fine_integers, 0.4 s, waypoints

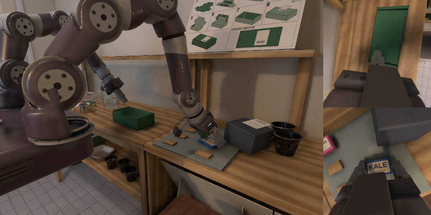R 519 -324 827, 54 -19 -82, -34 -94 0, 74. L 515 184 909, 28 -52 -80, -94 4 -35, 0. Base. Camera -79 -604 1134, 72 64 -27, 66 -75 -3
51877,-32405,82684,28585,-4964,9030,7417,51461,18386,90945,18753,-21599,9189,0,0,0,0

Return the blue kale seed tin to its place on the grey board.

51866,-31376,84944,28739,-4567,9044,6824,51486,18370,90937,18751,-21592,9193,46,2,1,2
